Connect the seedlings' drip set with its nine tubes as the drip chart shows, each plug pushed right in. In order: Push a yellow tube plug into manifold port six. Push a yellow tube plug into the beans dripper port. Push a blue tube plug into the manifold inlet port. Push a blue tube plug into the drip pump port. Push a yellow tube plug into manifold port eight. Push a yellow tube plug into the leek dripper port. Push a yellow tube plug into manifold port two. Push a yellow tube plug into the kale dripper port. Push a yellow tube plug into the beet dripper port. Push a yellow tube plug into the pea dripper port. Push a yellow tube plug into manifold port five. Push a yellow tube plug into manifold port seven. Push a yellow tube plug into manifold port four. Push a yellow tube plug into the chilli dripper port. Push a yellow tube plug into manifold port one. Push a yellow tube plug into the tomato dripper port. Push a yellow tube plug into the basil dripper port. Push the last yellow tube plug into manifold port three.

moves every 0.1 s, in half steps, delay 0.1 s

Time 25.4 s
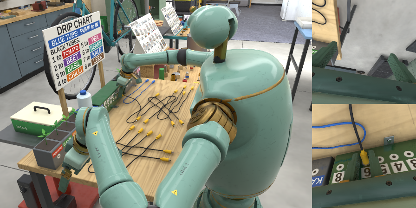C530 R448665562471595509470500405020e536611566 L437636382460591513468500405110e494604314

R516456498500504500500
R530460506500518500510
R552478517500542500500
R571494527500562500500
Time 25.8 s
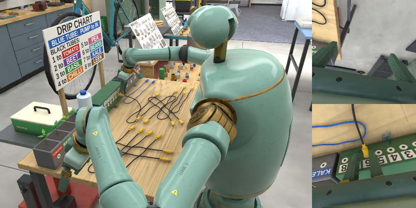C530 R452657562471595511464500407022e539607568 L437636382460591514468500405110e494604314

R588502534499578497500
R597504537499588497500
R601504539500590500500
R601506539501590498500
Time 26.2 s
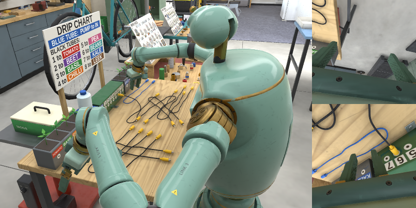C530 R467657568480595523425500434030e551604572 L437636382460591514468500405110e494604314

R601506537499590497500
R596506535499586497500
R585506530501576498500
R562508523501556498500
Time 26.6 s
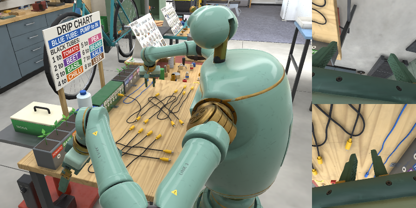C530 R492658577501595531400500503030e562602575 L437636382460591514468500405110e494604314

R535514514501532498500
R517518507500514500500
R506516502498506499500
R502510501
